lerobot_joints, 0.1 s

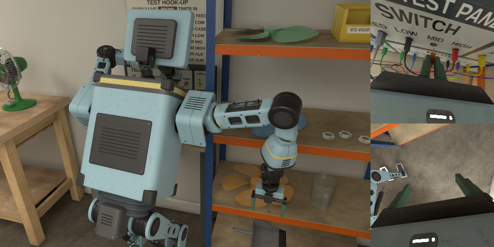R joints 50 116 -97 125 -125 19 -147, 104 -545 713, 0 -1 -100, 0 -100 1, 110. L joints 148 24 -107 105 72 -75 89, 595 88 1061, 67 6 -74, 9 -100 0, 11. Torso joints 380. Base. Camera -914 -599 1611, 83 35 -44, 37 -93 -3
{"right_j1.pos": 50.3, "right_j2.pos": 115.5, "right_j3.pos": -97.0, "right_j4.pos": 125.1, "right_j5.pos": -125.4, "right_j6.pos": 18.8, "right_j7.pos": -146.6, "right_grip.pos": 100, "left_j1.pos": 148.4, "left_j2.pos": 23.9, "left_j3.pos": -107.2, "left_j4.pos": 104.6, "left_j5.pos": 72.4, "left_j6.pos": -75.4, "left_j7.pos": 89.3, "left_grip.pos": 10, "t1.pos": 380.0, "forward.pos": 0.0, "left.pos": 0.0, "turn_left.pos": 0.0}

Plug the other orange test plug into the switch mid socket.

{"right_j1.pos": 50.4, "right_j2.pos": 115.5, "right_j3.pos": -97.0, "right_j4.pos": 125.1, "right_j5.pos": -125.5, "right_j6.pos": 18.8, "right_j7.pos": -146.6, "right_grip.pos": 100, "left_j1.pos": 148.7, "left_j2.pos": 24.5, "left_j3.pos": -107.0, "left_j4.pos": 104.7, "left_j5.pos": 72.6, "left_j6.pos": -75.5, "left_j7.pos": 88.7, "left_grip.pos": 0, "t1.pos": 380.0, "forward.pos": 0.0, "left.pos": 0.0, "turn_left.pos": 0.0}
